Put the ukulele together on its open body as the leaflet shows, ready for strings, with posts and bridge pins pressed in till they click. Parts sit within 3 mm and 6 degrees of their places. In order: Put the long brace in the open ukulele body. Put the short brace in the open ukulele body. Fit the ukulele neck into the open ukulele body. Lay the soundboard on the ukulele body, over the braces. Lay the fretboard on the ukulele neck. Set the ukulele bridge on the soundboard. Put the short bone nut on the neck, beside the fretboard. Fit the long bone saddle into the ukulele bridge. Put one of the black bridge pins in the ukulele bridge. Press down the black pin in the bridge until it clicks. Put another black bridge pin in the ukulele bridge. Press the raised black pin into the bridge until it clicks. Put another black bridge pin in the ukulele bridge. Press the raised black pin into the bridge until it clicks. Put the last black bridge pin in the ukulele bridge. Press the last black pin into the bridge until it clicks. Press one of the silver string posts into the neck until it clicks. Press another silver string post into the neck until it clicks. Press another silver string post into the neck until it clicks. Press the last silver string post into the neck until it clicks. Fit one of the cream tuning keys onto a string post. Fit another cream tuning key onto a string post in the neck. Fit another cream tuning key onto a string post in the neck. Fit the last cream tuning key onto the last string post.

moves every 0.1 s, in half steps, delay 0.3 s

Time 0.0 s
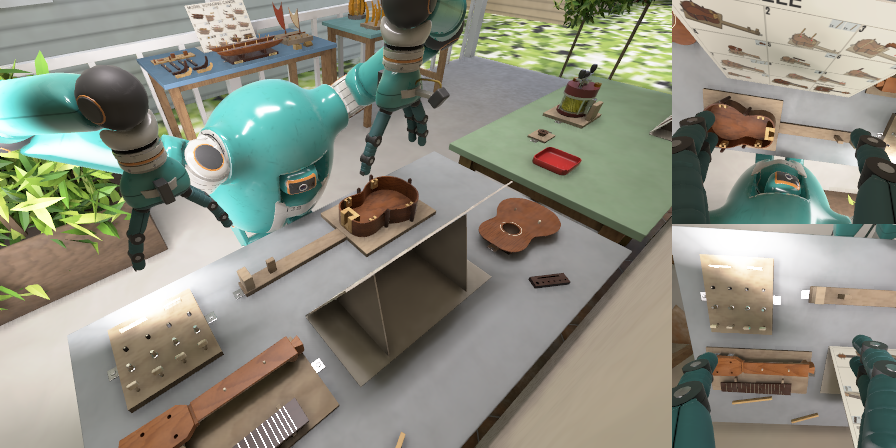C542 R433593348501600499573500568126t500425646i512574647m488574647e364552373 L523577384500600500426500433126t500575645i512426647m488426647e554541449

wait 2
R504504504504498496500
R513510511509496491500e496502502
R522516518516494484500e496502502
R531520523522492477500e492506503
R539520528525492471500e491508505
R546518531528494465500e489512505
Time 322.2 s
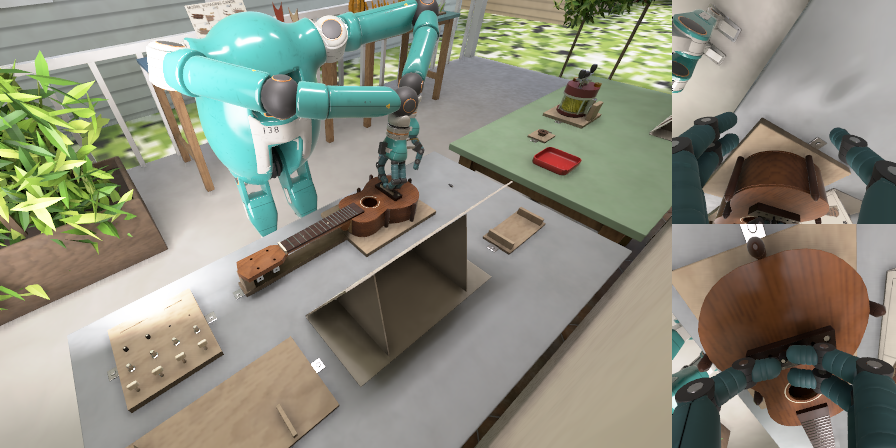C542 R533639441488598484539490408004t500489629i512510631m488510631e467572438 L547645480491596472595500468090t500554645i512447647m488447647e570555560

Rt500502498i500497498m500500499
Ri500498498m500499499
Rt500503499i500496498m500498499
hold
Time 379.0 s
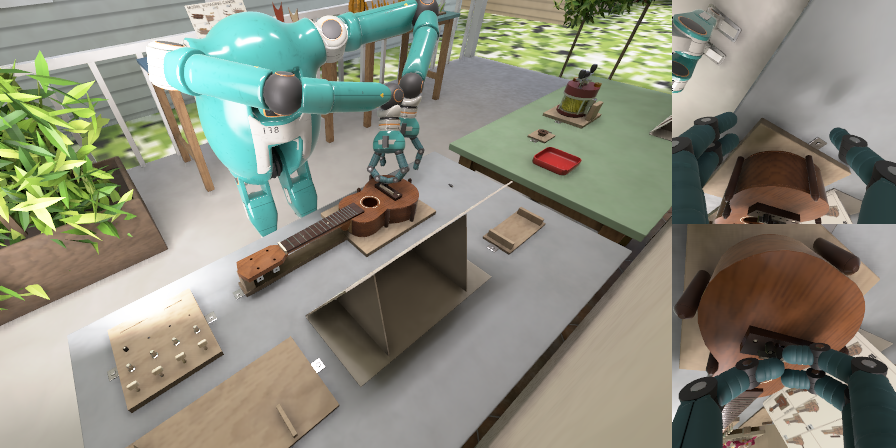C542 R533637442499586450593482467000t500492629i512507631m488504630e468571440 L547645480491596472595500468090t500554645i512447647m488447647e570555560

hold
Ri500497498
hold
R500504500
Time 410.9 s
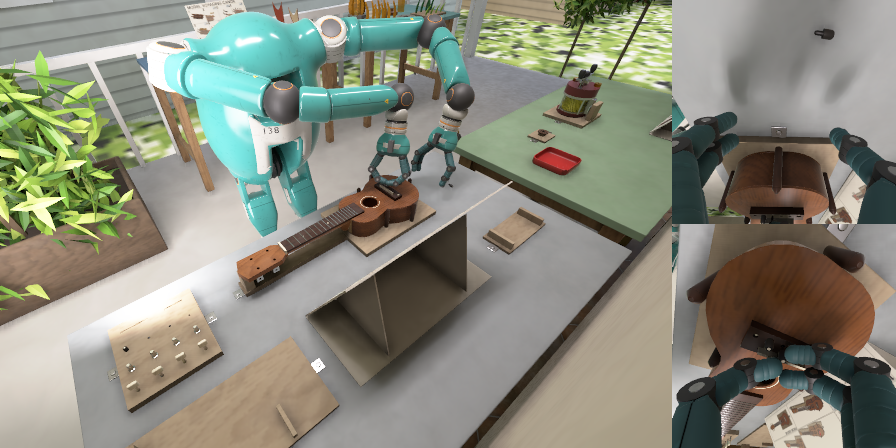C542 R533638440491594467594498466000t500490630i512509631m488503629e467576440 L568646463475595482557499418090t500554645i512447647m488447647e575566544

hold
R500502500
hold
R500502500
hold
R500502500
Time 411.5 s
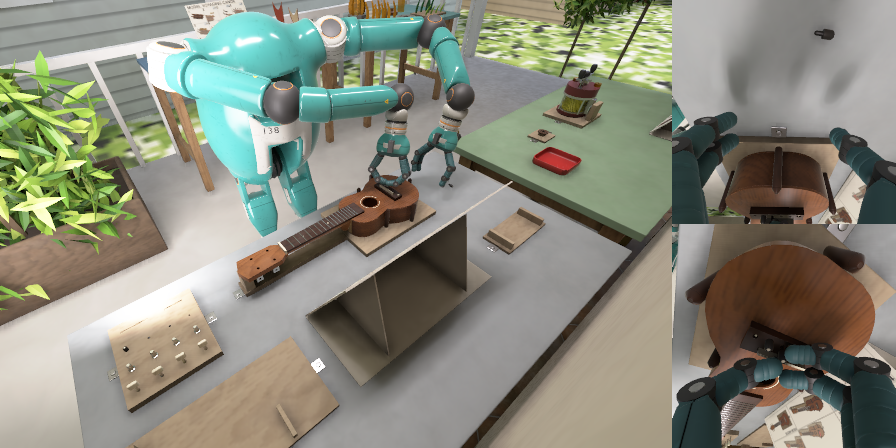C542 R533638440491594467594498466000t500490630i512509631m488503629e467576440 L568646463475595482557499418090t500554645i512447647m488447647e575566544

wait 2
R500502500i500492494m500499499
R500504500t500506497
Ri500491494
R500504500i500491495
hold
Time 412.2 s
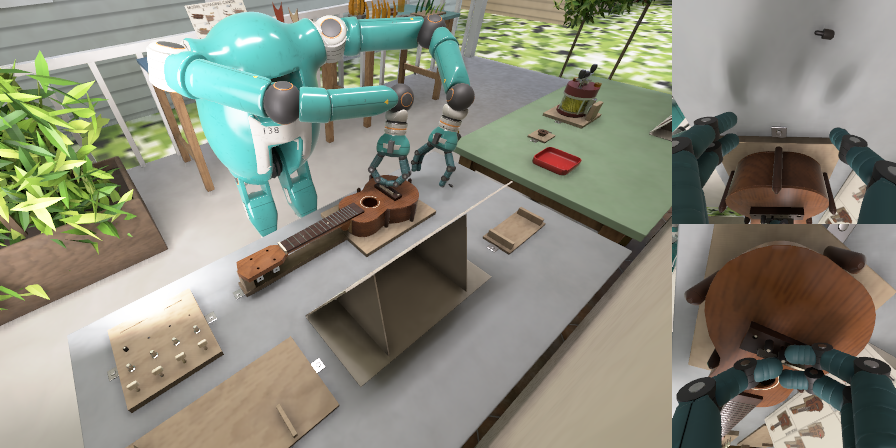C542 R533638440491594467594498466000t500490630i512509631m488503629e467576440 L568646463475595482557499418090t500554645i512447647m488447647e575566544

Rm500499500
hold
hold
R500506500t500507496i500489494m500498499
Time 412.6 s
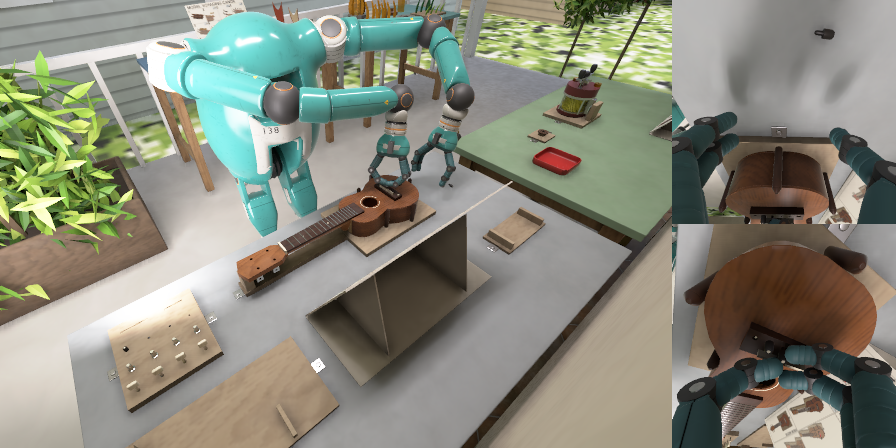C542 R533638440491594467594498466000t500490630i512509630m488502628e467577440 L568646463475595482557499418090t500554645i512447647m488447647e575566544

hold
R500508500t500508496
R500510498
hold
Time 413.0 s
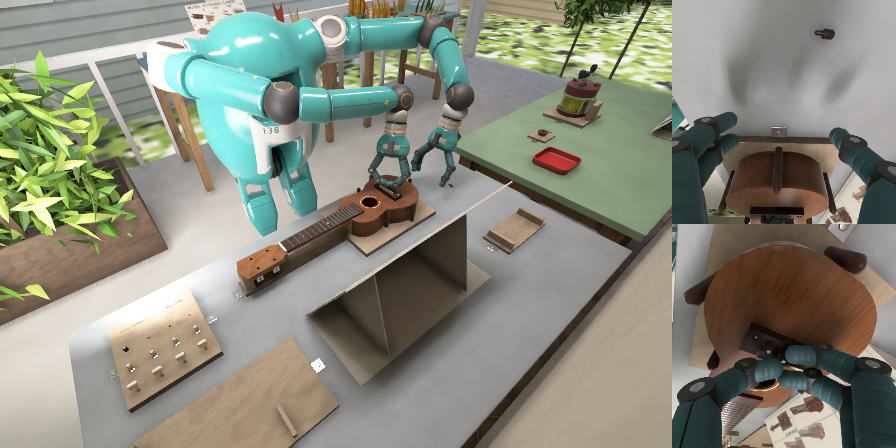C542 R533638440491594467594497466000t500491630i512509630m488502628e467577440 L568646463475595482557499418090t500554645i512447647m488447647e575566544

hold
R500506500
hold
hold
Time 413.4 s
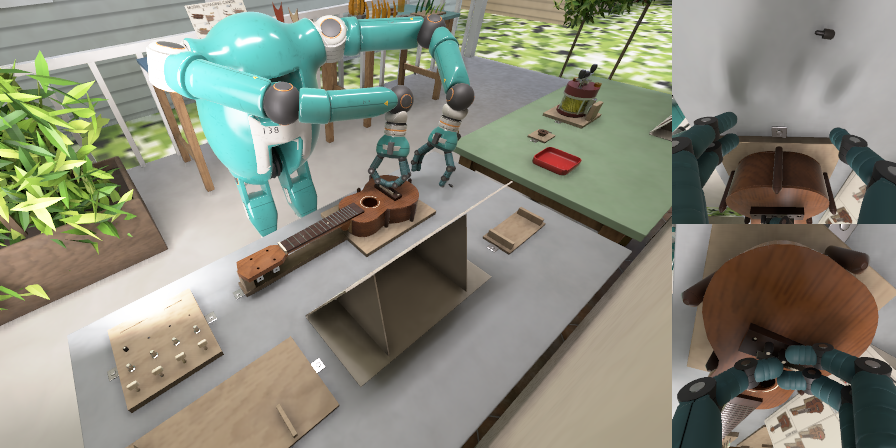C542 R533639440491594467594497466000t500491630i512509630m488501628e467577440 L568646463475595482557499418090t500554645i512447647m488447647e575566544

R500504500t500506497i500490495
R500502500t500504498i500493497m500501500
Rt500501499i500497499m500501500
Rt500499500i500501500
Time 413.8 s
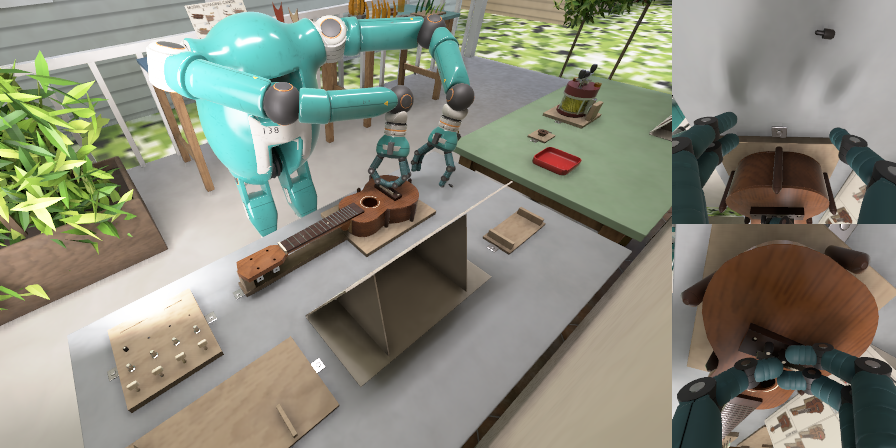C542 R533639440491594467594497466000t500490630i512509630m488501628e467577440 L568646463475595482557499418090t500554645i512447647m488447647e575566544

Rt500498500i500502500m500502500
R500500500t500496500i500504500m500503500
R500500500t500495500i500505500m500505500
Rt500494500i500505500m500510501
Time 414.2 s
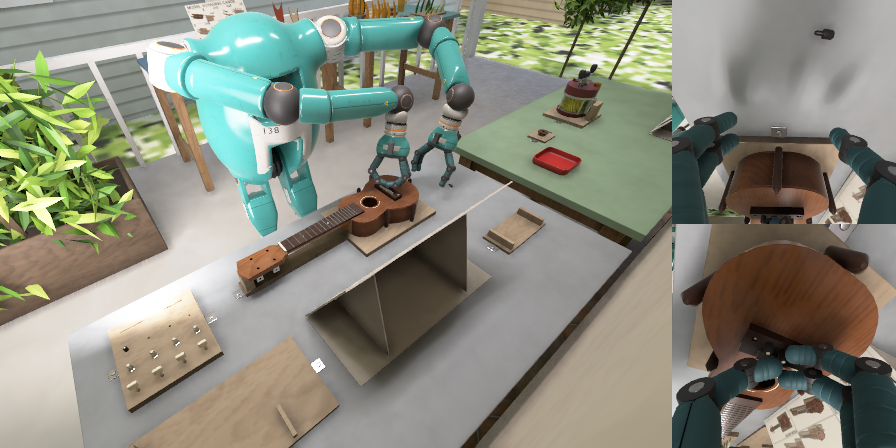C542 R533639440491594467594498466000t500490630i512510630m488502628e467577440 L568646463475595482557499418090t500554645i512447647m488447647e575566544

Rt500495500i500502500m500509502
Rt500496500m500507502 L500500500
hold
Rm500502501
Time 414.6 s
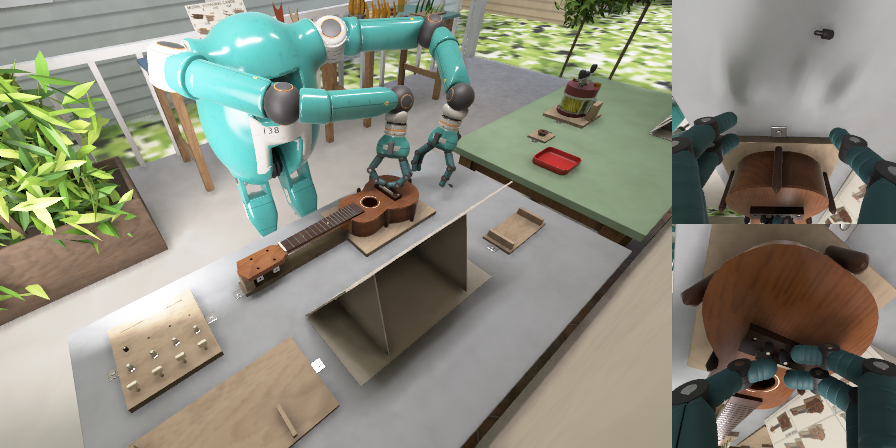C542 R533639440491594467594498466010t500485629i512515630m488509628e467577440 L568646463475595482557499418090t500554645i512447647m488447647e575566544

Rt500499501
hold
Rt500500501
Rt500500501
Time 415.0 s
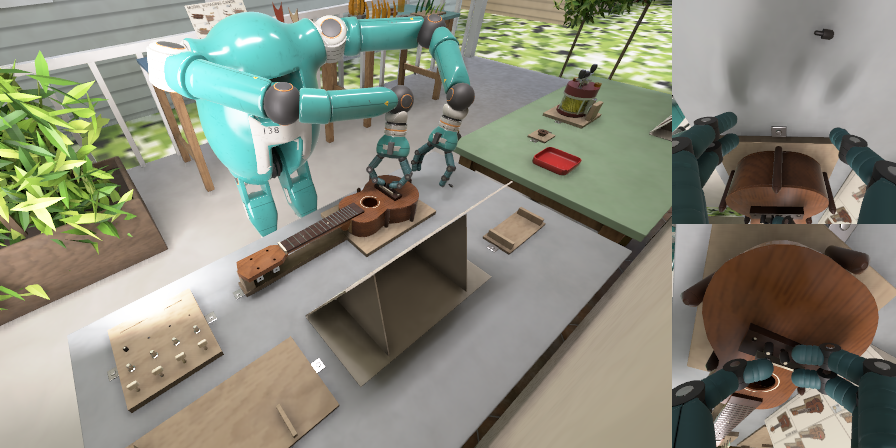C542 R533639440491594467594498466015t500482629i512515630m488514630e467577440 L568646463475595482557499418090t500554645i512447647m488447647e575566544

R500500500
R500492500t500500501
R500484500502500500500t500501501
R500486500508502499500t500502500
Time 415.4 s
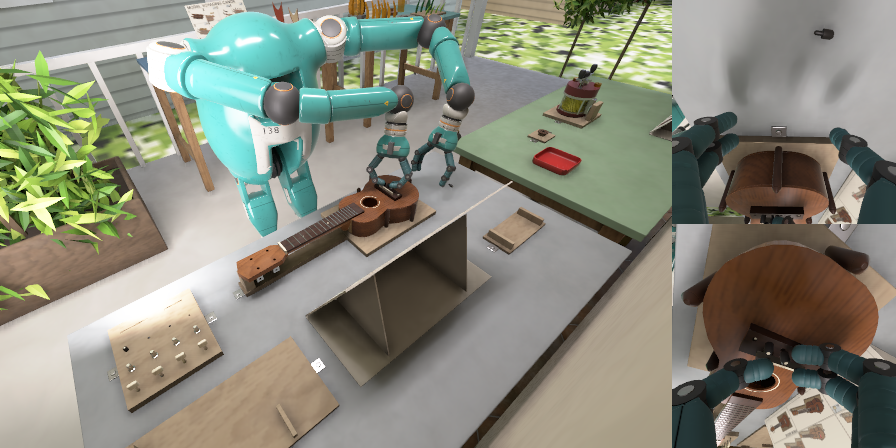C542 R533639440490594467594498466015t500483629i512515630m488514630e467577440 L568646463475595482557499418090t500554645i512447647m488447647e575566544

R500494498516502496500e490494479
R500500498523502491500
R500500498527502491500
R500502498529502491500
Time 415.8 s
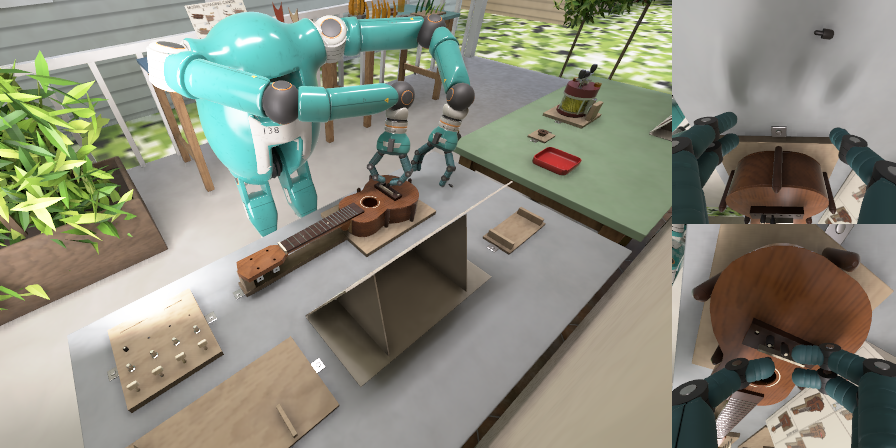C542 R533636440491595471594499465014t500484630i512515630m488514630e467576439 L568646463475595482557499418090t500554645i512447647m488447647e575566544

R500500498527502491500
R500500500519502494500
R500500500514502496500
hold
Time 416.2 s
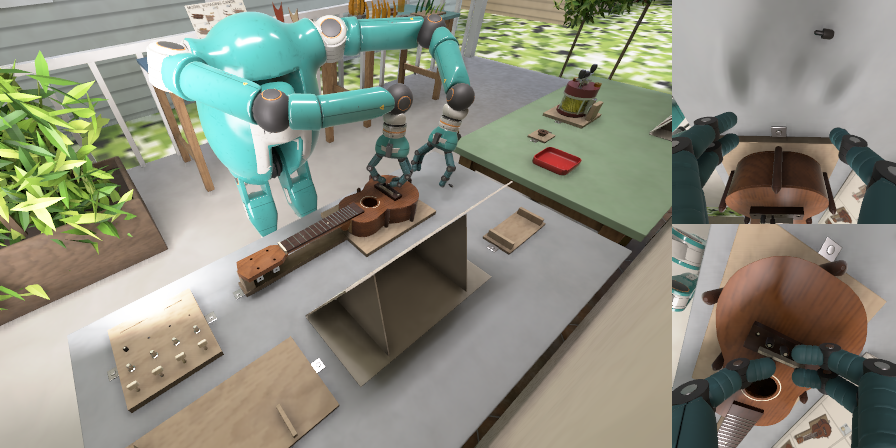C542 R533636440498600491593499464013t500484630i512515630m488514630e462577431 L568646463475595482557499418090t500554645i512447647m488447647e575566544

hold
hold
R508496499
R516494498
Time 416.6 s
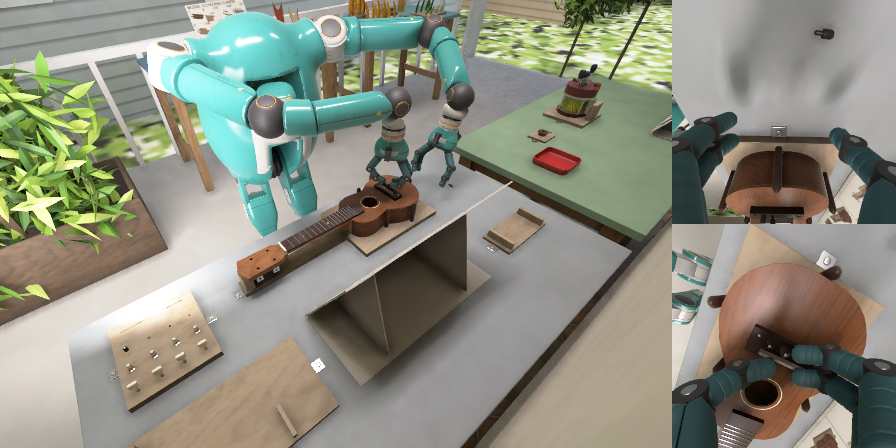C542 R533636440500600500593500463013t500484630i512515630m488514630e460579428 L568646463475595482557499418090t500554645i512447647m488447647e575566544

R520498500
R520504500
R512506499
R504506500
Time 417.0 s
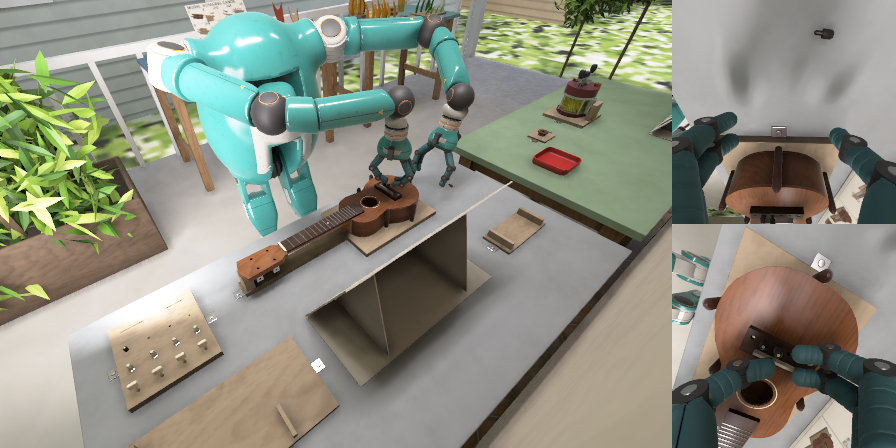C542 R536636440500600500593500463013t500484630i512515630m488514630e461578430 L568646463475595482557499418090t500554645i512447647m488447647e574566544

R500506500
R498504500
hold
R498502500
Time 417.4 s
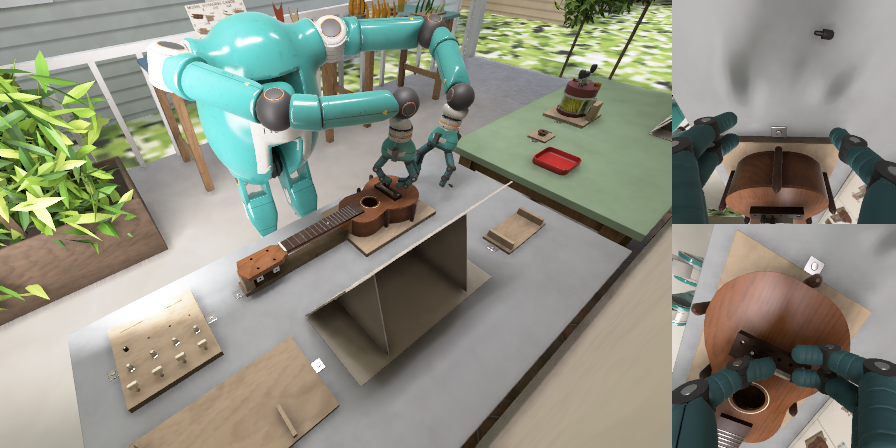C542 R538637440500600500593500463013t500484630i512515630m488514630e463578433 L568646463475595482557499418090t500554645i512447647m488447647e574566544

R498502502
R498502502
hold
hold
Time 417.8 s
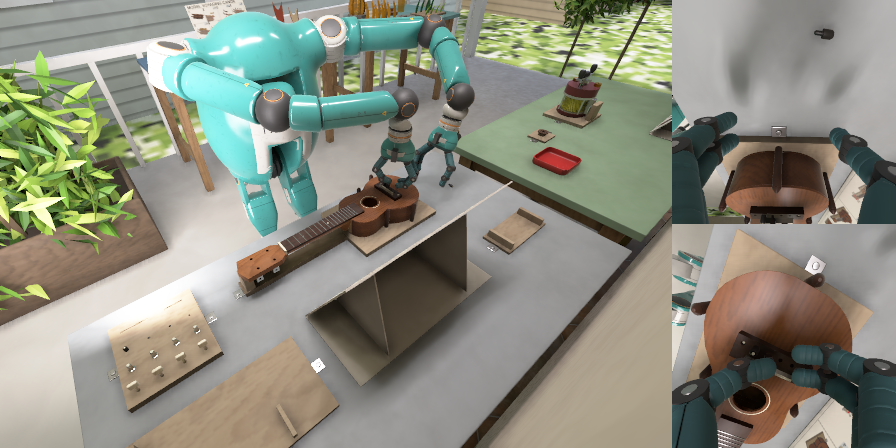C542 R537637440500600499593500463013t500485629i512515630m488514630e463578433 L568646463475595482557499418090t500554645i512447647m488447647e574566544

hold
R500504500
R500506500
R500508500
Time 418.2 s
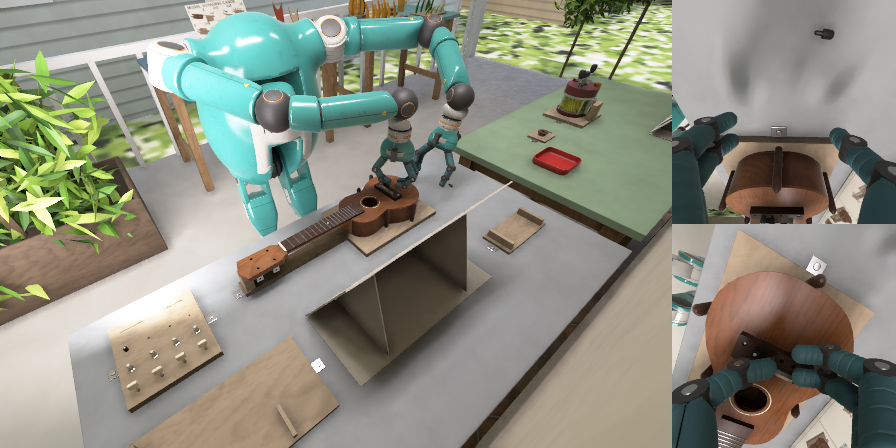C542 R537637441500600499593500463013t500485629i512515630m488514630e463578433 L568646463475595482557499418090t500554645i512447647m488447647e574566544

R500510500
Rt500498502
hold
Rt500497503
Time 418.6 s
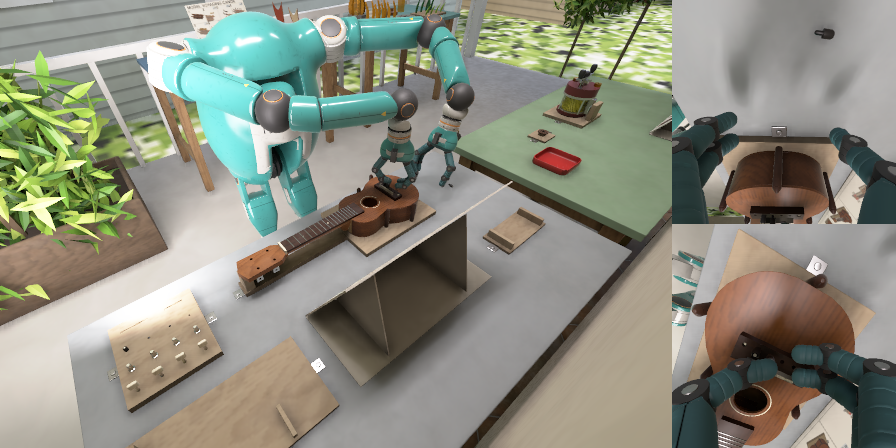C542 R537638441500600500593500463012t500486628i512515630m488514630e463578433 L568646463475595482557499418090t500554645i512447647m488447647e574566544

hold
Rt500496504
hold
Rt500496504
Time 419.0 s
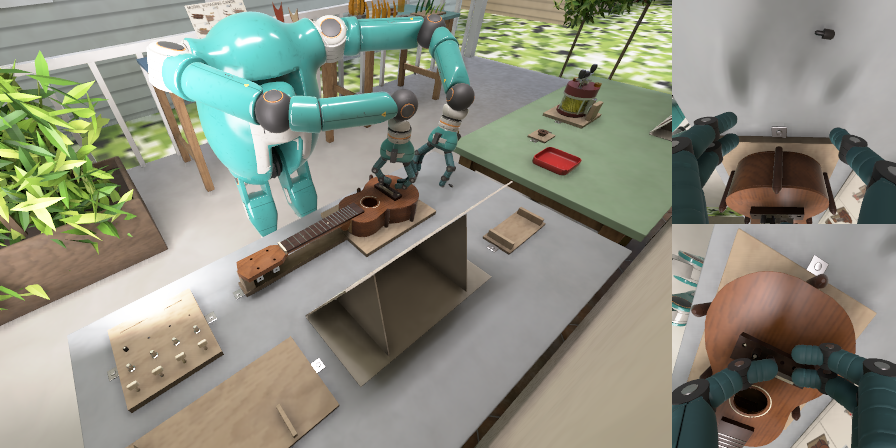C542 R537638441500600500593500463011t500486628i512515630m488514630e463578433 L568646463475595482557499418090t500554645i512447647m488447647e575566544

Rt500496504
Rt500496504
Rt500496504
Rt500496504
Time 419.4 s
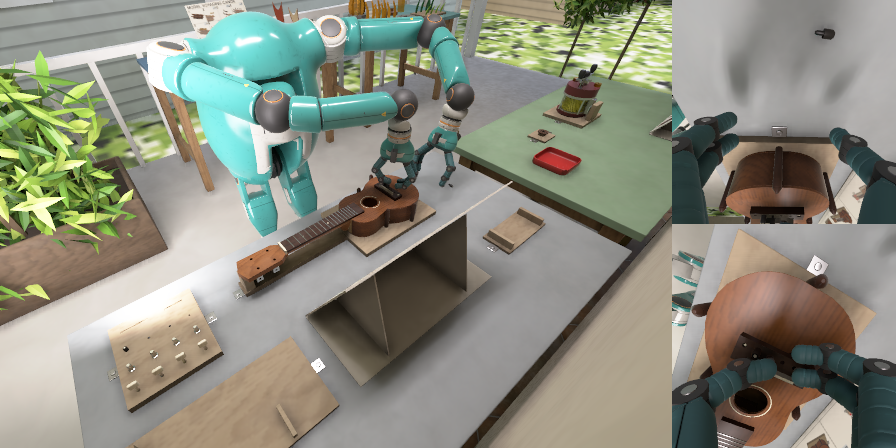C542 R537638441500600500593500463012t500485628i512515630m488514630e463578433 L568646463475595482557499418090t500554645i512447647m488447647e574566544

R500510500
R500510498t500496504
R500512498
R502510498t500497504
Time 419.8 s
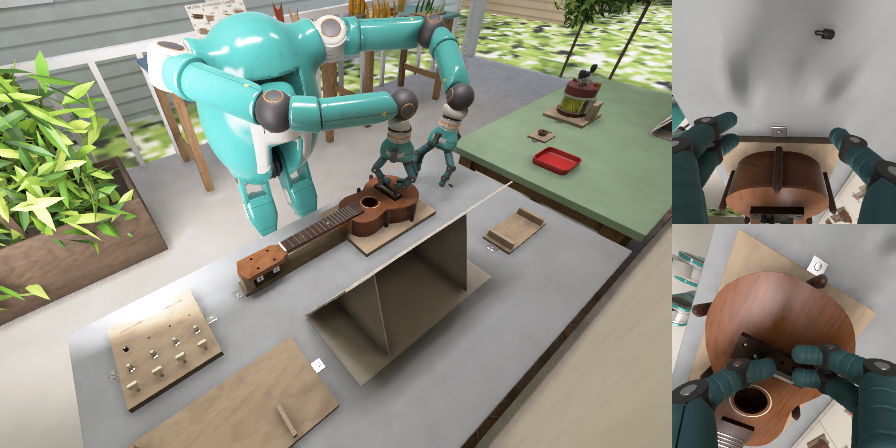C542 R537638441500600500593500463013t500484629i512515630m488514630e463578433 L568646463475595482557499418090t500554645i512447647m488447647e574566544

R502508500
R502510500
R500512500
R500512500t500497503
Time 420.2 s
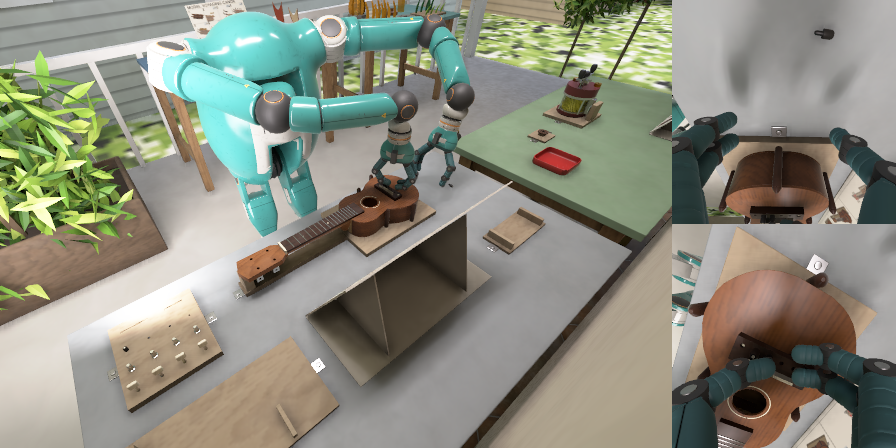C542 R537638440500600500593500463014t500484630i512515630m488514630e463579433 L568646463475595482557499418090t500554645i512447647m488447647e574566544

hold
R500512498
hold
hold
hold
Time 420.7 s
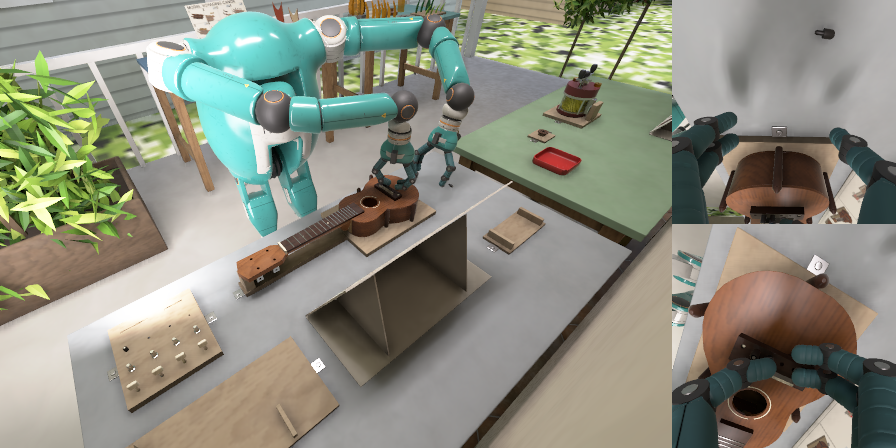C542 R537639441500600500593500463013t500485629i512515630m488514630e463579433 L568646463475595482557499418090t500554645i512447647m488447647e574566544

R500498498
R500486498
R500478500
R500474500t500501499
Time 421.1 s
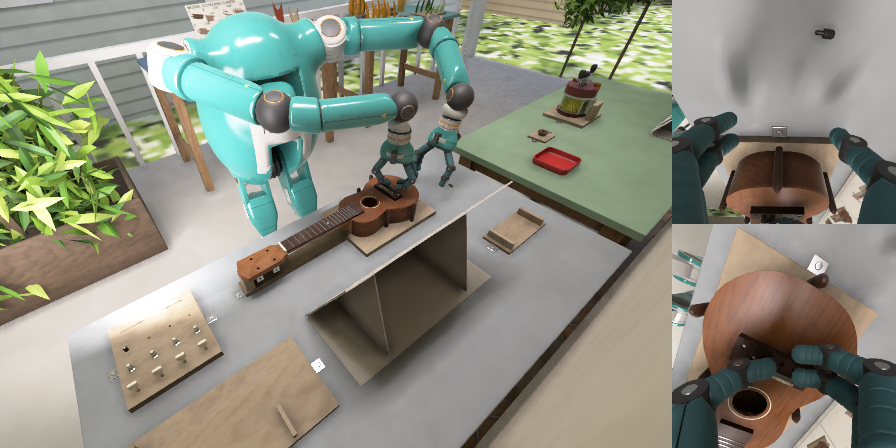C542 R537639441500600500593500463013t500485629i512515630m488514630e463579433 L568646463475595482557499418090t500554645i512447647m488447647e574566544

R500484500t500502497
Rt500503497
hold
hold
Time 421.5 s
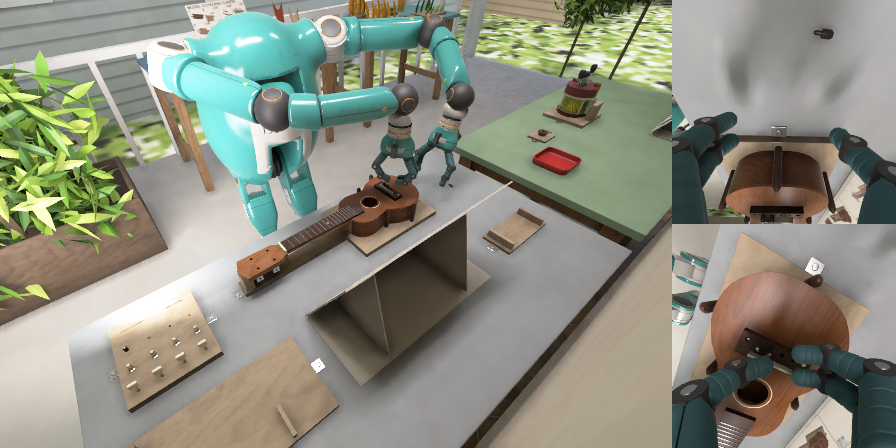C542 R537634440500600499593500463015t500482632i512515630m488514630e463577432 L568646463475595482557499418090t500554645i512447647m488447647e575566544

R487488491500498500500
R471476479
R447474460498496500500e454492431
R425478444496492500500
R410484432494490501500
